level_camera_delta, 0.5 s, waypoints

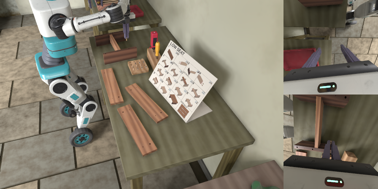R -111 855 1481, -1 100 -1, 93 1 37, 6. L -373 779 1842, 0 100 0, -90 0 -44, 86. Base. Camera 998, 0 70 71, 100 0 0

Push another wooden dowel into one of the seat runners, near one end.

R469502657501500499494 L500500500500500500500 B500500500
